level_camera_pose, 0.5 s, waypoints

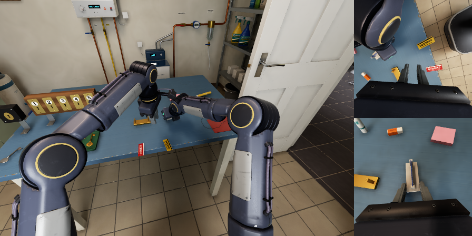R -43 510 657, -27 77 58, 90 0 43, 35. L -96 400 498, 4 98 20, -23 20 -95, 20. Camera 1326, 0 62 78, 100 0 0
R489627414473577558590500543035 L476600375504598520477520405020

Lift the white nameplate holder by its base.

R490622409467576556585497553000 L477601375505598520476520405020
